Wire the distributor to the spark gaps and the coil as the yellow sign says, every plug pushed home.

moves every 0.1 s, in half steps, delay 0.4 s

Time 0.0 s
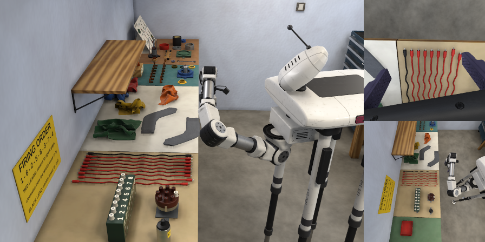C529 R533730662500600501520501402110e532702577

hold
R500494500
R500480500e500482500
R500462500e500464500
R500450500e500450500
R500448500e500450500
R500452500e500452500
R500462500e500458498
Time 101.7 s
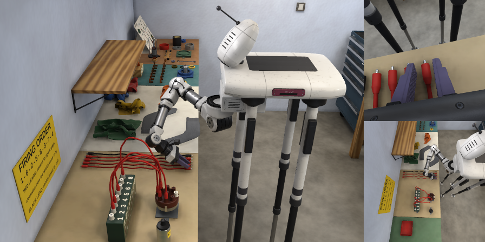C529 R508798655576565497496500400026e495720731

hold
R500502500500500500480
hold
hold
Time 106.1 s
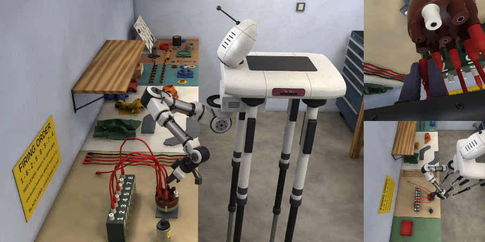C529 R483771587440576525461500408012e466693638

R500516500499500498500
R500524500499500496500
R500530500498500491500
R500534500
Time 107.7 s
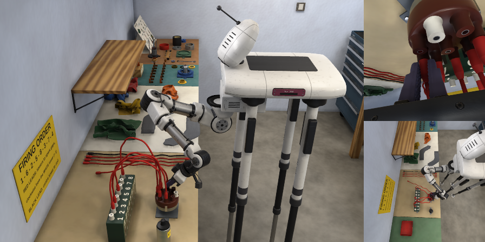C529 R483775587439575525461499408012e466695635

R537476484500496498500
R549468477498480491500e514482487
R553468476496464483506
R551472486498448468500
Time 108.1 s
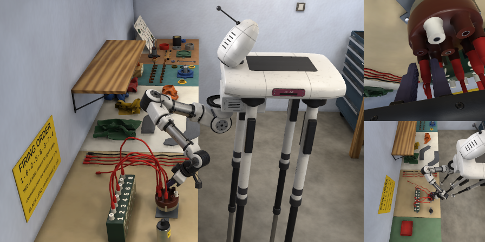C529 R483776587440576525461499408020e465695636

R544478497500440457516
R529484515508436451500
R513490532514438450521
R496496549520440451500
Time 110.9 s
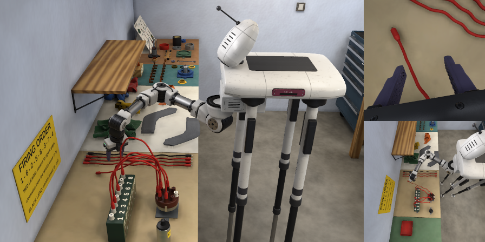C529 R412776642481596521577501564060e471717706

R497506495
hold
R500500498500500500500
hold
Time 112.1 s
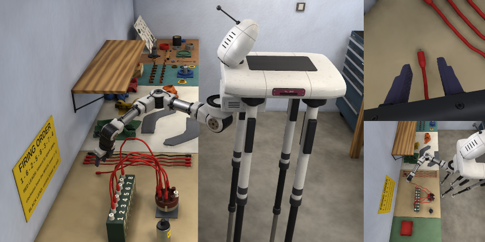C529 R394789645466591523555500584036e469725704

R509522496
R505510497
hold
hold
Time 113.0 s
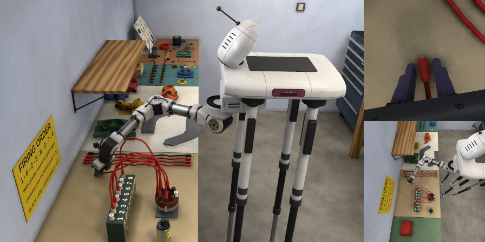C529 R391804645462589525555499584027e467733700

hold
hold
hold
R505484495499500498500
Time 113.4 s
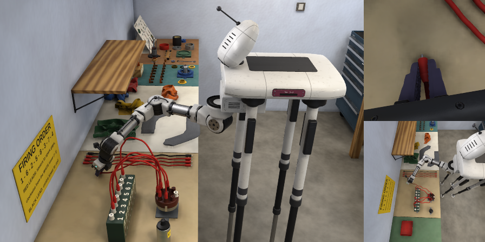C529 R391804645462589526555499584012e467733700

R513464491495500495500
R519438480491498487500
R528428470485494478500
R534424455481492469500
R537430443478492464500e489480479
R540436430477492459500e482486465
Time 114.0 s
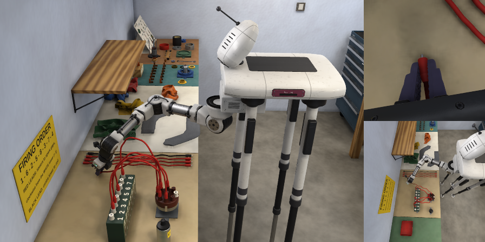C529 R392801644463590524555500584012e467731701

R540442421475492459500e478492455
R542450416475492459500e474504446
R541454411477494459500e476506440
R540460405479494460500e474508430
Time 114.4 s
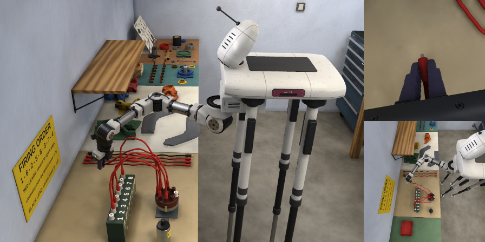C529 R398789637477596514552500586012e466727699

R539466400481496462500e474512423
R538472396480496464500e478516420
R542480397480498466500e480520423
R558474417480496464500e488524448
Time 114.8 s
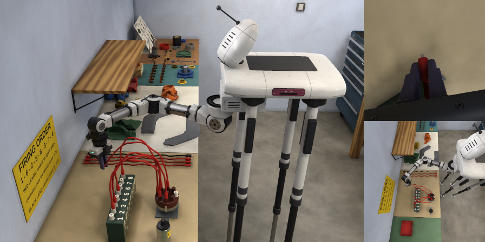C529 R407776619508600495547500588012e462727689

R572460444482494465500e496518476
R575464479485492468500e501520504
R568478500490492473500e503514519
R545498509493494480500e501506519
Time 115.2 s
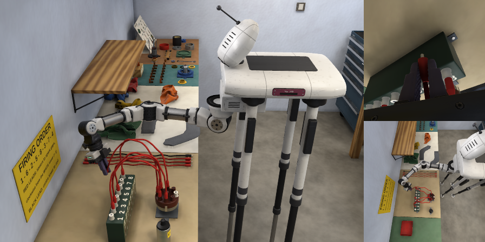C529 R414771602530594484545501589012e457730674

R526512504496496484500e503506511
R510512500e500502502
hold
hold
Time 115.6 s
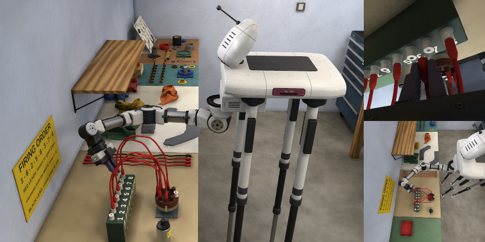C529 R429764592553581475541501591012e457733673

hold
hold
hold
R500506500502500500500
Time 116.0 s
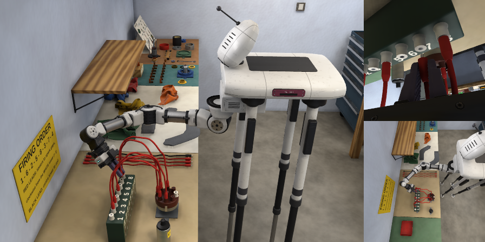C529 R432767593559577475539500592012e457734674

R502510499
R503512497504500501500
R500512498
R500512498
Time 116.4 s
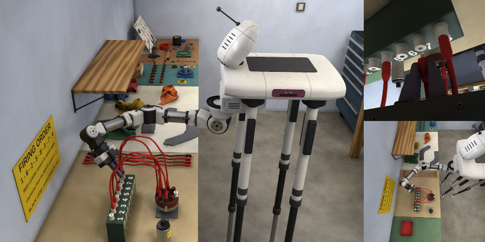C529 R432766593559577475539500592012e457734674

R500512500
R502514499500498502500
R502522499
R502530499501500502500
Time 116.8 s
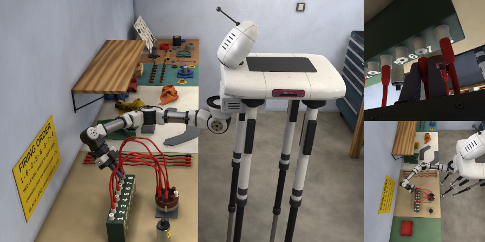C529 R432768592559577476539498592012e457734673

R502540499
R502548499503500503500
R502554499e501512504
R502552499e501510504
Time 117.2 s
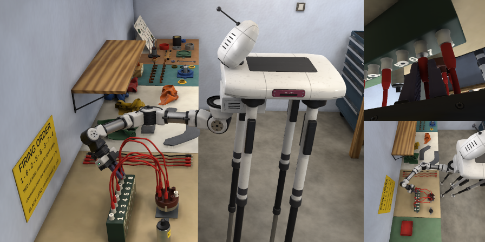C529 R432769592558578476539499592012e457735673

Re500512502
hold
hold
hold
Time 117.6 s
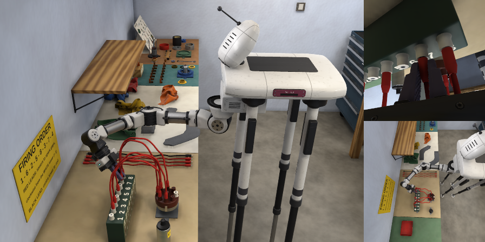C529 R432771592557578476539500592012e457736674

R502526499504500499500
R502508500503500497510
R502504500502500499508
hold
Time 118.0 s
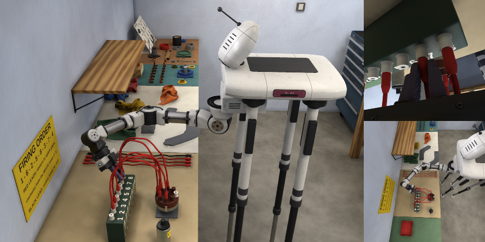C529 R432771592558578476539500592012e457735674

hold
R500502500
hold
R498496501
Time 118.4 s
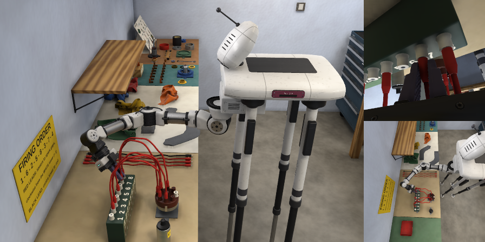C529 R432771592559577476539499592012e457736674

R482488508
R463476516500502500500
R449470524504518507500
R451474533510534517505e510466542
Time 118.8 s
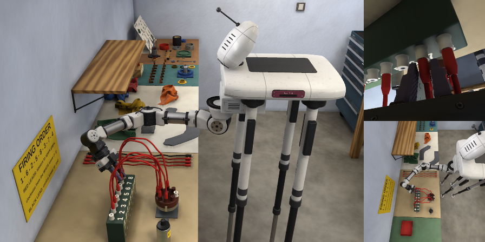C529 R432771593558578477539498592020e457736674

R467486550517550525500e522462586
R490502564520560528514e539464619
R517518572524564527500
R535528575527562525516
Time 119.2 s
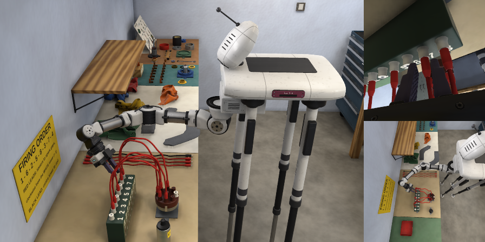C529 R425767596554580474546498589020e457733672

R550528572528560521500
R561530571529558517500e561448585
R568528568530558512500
R572526565533558508500
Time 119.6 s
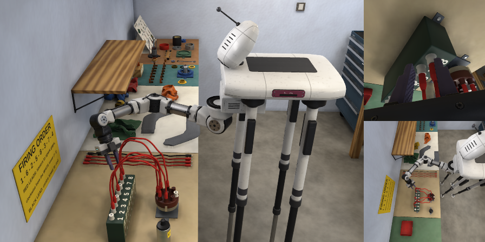C529 R424768609526592471577498563036e463726693

R577526562534560504500
R582524560534560502500e534434513
R586522559535558498500e521456505
R586520559536558495500e511480505
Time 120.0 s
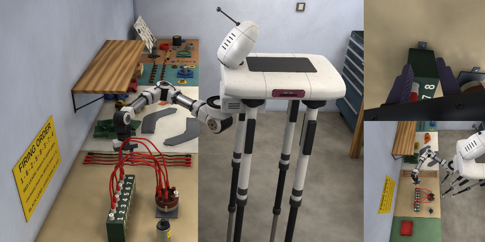C529 R436773623505598483596500527036e475717711

R589520557535558490500e504492501
R591518558534560488500e501510504
R594516554532558485500e502512507
R594516552531558481500e506504510
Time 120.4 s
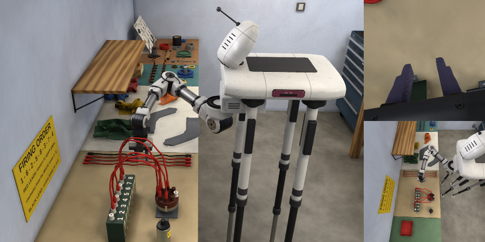C529 R450777633500600503600500492036e482705715

R597516551528558478500e514492510
R597516549527560476500e520494519
R598518547523560473500e527500525
R596518544520560470500
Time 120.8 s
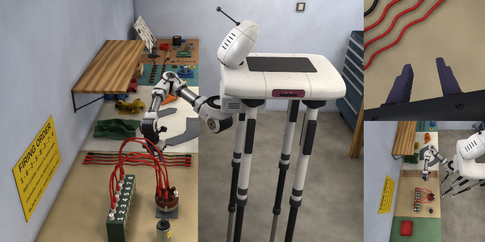C529 R471782646515596526586500449036e483706716

R591520541518560469500
R582522535514560468500
R566526525510558467500
R548528514507552471500
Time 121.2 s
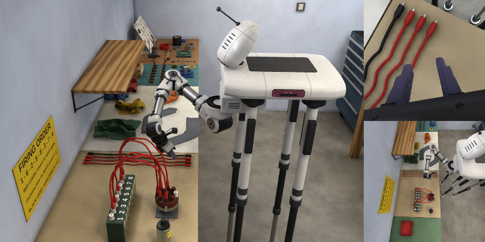C529 R488784655538587530562500422036e487705720

R528526505504540476500
R513520499502528484500e513520514
R504512499500514492500
hold
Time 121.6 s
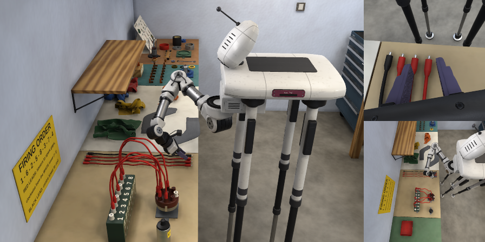C529 R506790662568572514521500402036e496709729

R500500500500500500500
hold
hold
R500514500500506500484
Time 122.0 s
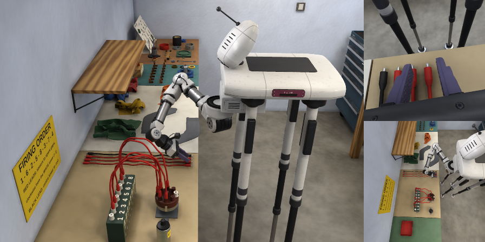C529 R509793663576564503504500400036e500714732

R502530500500512500500
R502542500500512500500
R500544500500510500500
R500538498
R500526500
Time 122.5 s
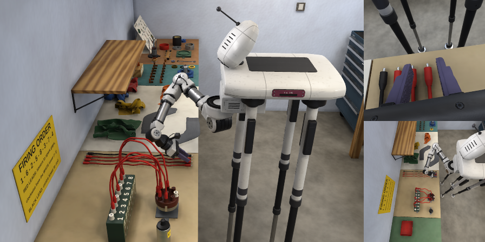C529 R509794663576564502503500400036e500715733

R500512500
hold
hold
R500502500500500500480
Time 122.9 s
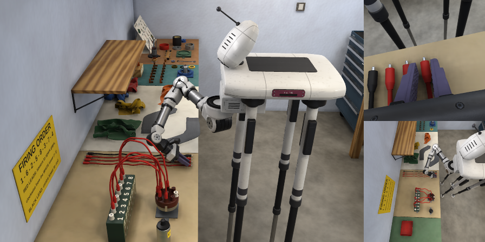C529 R509801663577564497496500400020e501720734

hold
hold
hold
hold
hold
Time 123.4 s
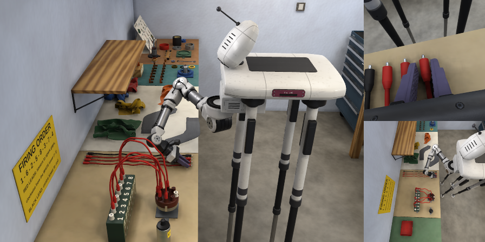C529 R509804663577564497496500400020e500721734

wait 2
R494482499500500502500
R487462495500498506500
R480444481502496515500e494448484
R477436461503492521500
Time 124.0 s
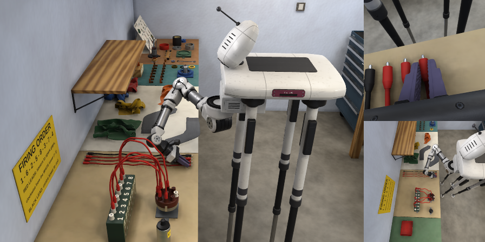C529 R509804663577564497496500400012e500721734

R477434435505486522500
R480436415505484522500
R485440402505484520500e422474431
R488442398503484521500e422490425
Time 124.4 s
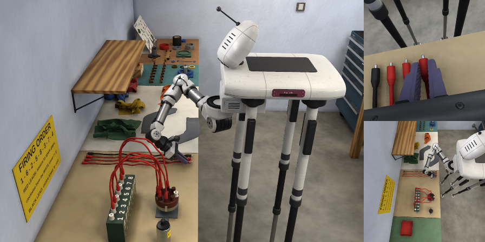C529 R506796660572569499498501400012e501716733

R490442399502486523500e427488422
R492442401502490527500e433492420
R499444403498492533500e446482421
R505448406495494536500e450488420
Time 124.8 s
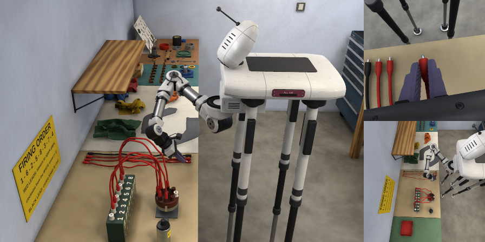C529 R502783643560579509508505400012e489707722

R508454409494496540500e453488416
R510460410493500544500e455488406
R506470409493500546500e458486395
R502478408490500547500e462488388
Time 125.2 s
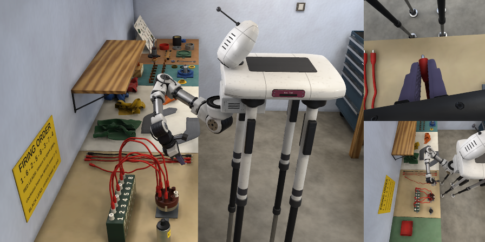C529 R501772623542590514515508401012e476705706

R492488407488500549500e467496383
R486492408487502550500e474496382
R477498410487500550500e485490385
R470502412487500550500e495490386
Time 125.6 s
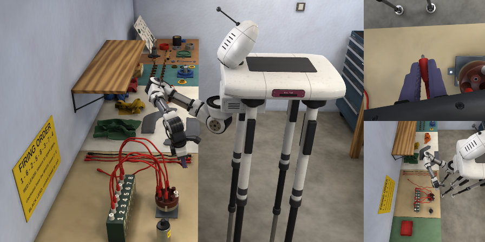C529 R502764605513599510513508401012e467701687

R463510417489500553500e506480392
R462516422489498553500e515476397
R462524437490496549500e512498410
R468528455492496541500e506518427
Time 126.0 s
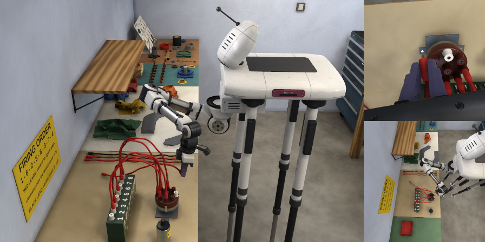C529 R499763586479598502511504401012e461700663

R475528475494498532500
R484524488497498522500
R493514496499498512500
hold
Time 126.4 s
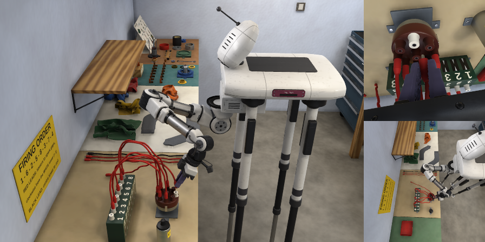C529 R492766572448585494512500401012e463697643

hold
hold
hold
hold
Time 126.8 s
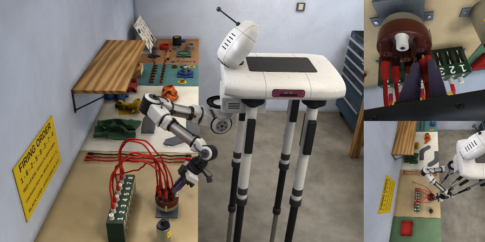C529 R489770569437577491513499401012e464700635

hold
R498506501
R498510501501500502500
R498512501
R500510500
R500510498
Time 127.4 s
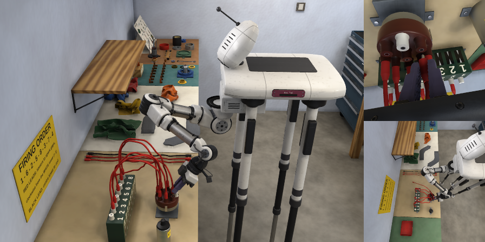C529 R489770569437577491513500401012e464700635

R500512498
R500514500500502498500
R498520500501500496500
R498526500501500494500
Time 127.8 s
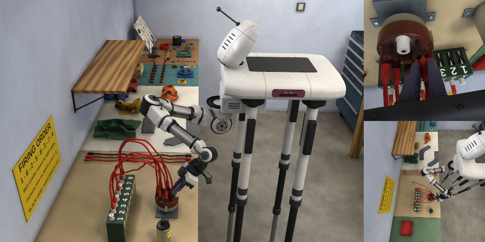C529 R489772570436576492513500401012e464700634

R498530500502500492500e495512503
R498536500
R498540500
hold
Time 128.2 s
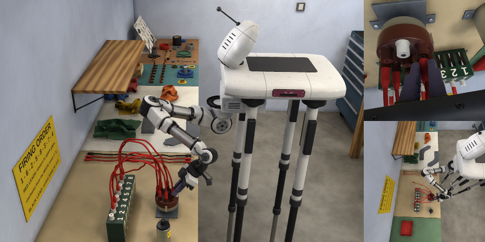C529 R489773569436576492512500401012e464702633

hold
hold
R498518501501498494500
R498506501500498498510
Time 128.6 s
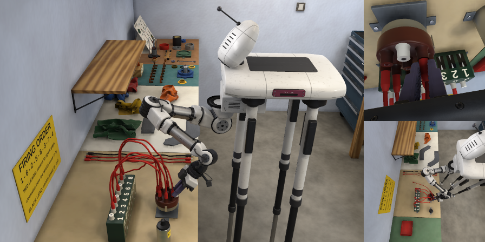C529 R489775569436576492512500401012e464702632

R498504501500500498508
hold
hold
hold
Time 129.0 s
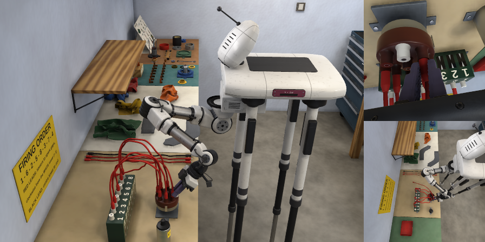C529 R489775569435576492512500401012e464702632

hold
R504498501
R522486503
R542476506500498498500e508484485
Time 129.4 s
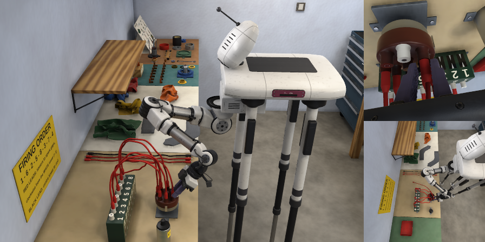C529 R489775569436576492512500401020e464702632

R552470513504488484500
R552470523510476467511
R539474543519470449500
R524478560527468443533
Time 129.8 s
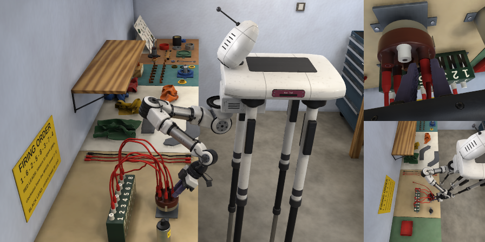C529 R490775570436576492512500401020e464702632

R505482578530464444500
R489484588529458451534
R466488595524450463500e496552639
R449492597519446472500e514526644
